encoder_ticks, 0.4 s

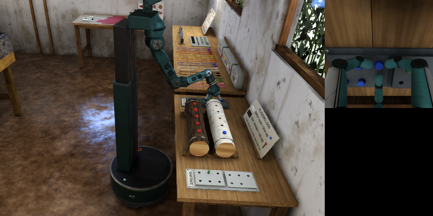R joints -34 22 82 -31 -79 -128, 498 216 23, 0 0 -100, -95 32 0, 32, tips 0 -24 136, 21 12 136, -21 12 136. Torso joints 692. Base. Camera 475 -1667 1063, -16 84 -51, 98 22 5
1659,2302,2977,1691,1149,587,32,0,-24,136,21,12,136,-21,12,136,692,0,0,2048

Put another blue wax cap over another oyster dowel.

1660,2299,2955,1688,1173,602,32,0,-24,136,21,12,136,-21,13,136,692,0,0,2048
